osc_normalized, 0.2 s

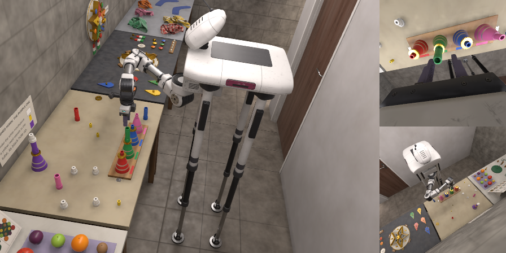R 504 166 244, 1 0 -100, 0 -100 0, 42. Base. Camera 179 1418 1301, 0 -77 -63, -99 -10 12

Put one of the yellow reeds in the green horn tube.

[0.099, -0.208, 0.008, -0.001, 0.012, -0.036, 0.28, 0.000, 0.000, 0.000]
